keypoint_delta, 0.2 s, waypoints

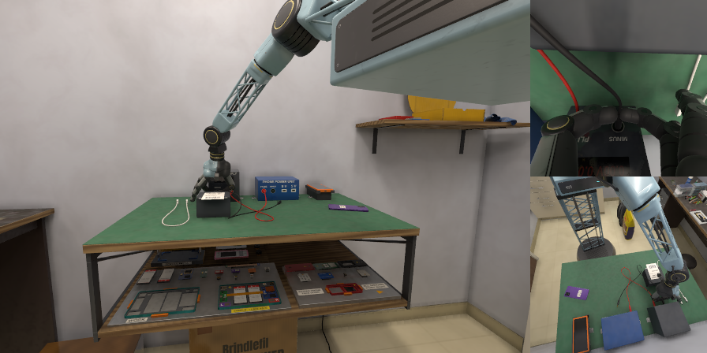R -211 216 1042, -8 94 32, -99 -4 -13, 1, tips 0 -14 157, 30 101 173, 0 11 159, -30 102 173. Camera 1076, 0 12 99, 100 -1 0

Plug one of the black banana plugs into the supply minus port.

R501499500517502502482500498t500490502i500518488m500510501r500522484
